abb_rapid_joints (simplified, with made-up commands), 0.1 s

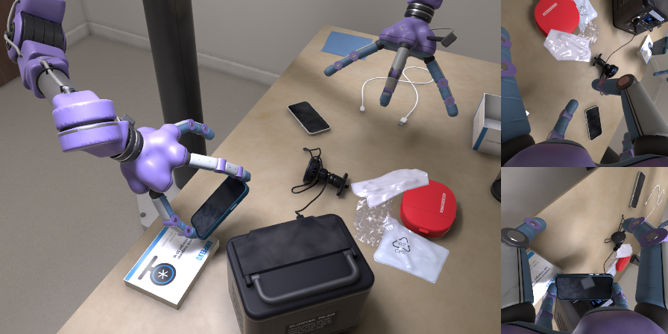R joints 25 36 72 111 -117 4, 626 -408 115, 16 61 -78, 82 36 45, 185, tips 0 -102 179, 101 0 179, 2 103 179, -103 -2 179. L joints 45 -5 59 70 -111 154, 756 48 148, 14 -61 -78, 30 -73 62, 46, tips 0 33 179, 146 0 157, 0 -33 179, -146 0 157. Camera 1114 -758 736, -50 51 -70, 71 70 0
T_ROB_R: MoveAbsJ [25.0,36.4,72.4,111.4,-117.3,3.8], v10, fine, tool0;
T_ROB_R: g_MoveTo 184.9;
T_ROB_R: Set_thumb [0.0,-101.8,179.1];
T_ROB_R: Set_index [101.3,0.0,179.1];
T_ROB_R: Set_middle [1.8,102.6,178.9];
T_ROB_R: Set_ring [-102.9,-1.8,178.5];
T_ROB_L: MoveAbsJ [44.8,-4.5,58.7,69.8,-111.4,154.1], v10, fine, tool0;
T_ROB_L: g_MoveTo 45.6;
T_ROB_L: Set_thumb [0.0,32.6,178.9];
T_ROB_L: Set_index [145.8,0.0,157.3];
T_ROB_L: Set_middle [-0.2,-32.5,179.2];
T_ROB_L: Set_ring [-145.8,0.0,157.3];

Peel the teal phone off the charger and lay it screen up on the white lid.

T_ROB_R: MoveAbsJ [28.4,34.9,70.2,106.2,-124.4,1.0], v300, fine, tool0;
T_ROB_R: g_MoveTo 170.1;
T_ROB_R: Set_thumb [0.0,-101.9,179.0];
T_ROB_R: Set_index [101.7,0.0,179.0];
T_ROB_R: Set_middle [-33.3,55.6,176.9];
T_ROB_R: Set_ring [-53.5,32.6,177.3];
T_ROB_L: MoveAbsJ [44.8,-4.5,58.7,69.9,-111.4,154.1], v10, fine, tool0;
T_ROB_L: g_MoveTo 45.5;
T_ROB_L: Set_index [145.8,0.0,157.2];
T_ROB_L: Set_middle [-0.2,-32.4,179.3];
T_ROB_L: Set_ring [-145.8,0.0,157.2];
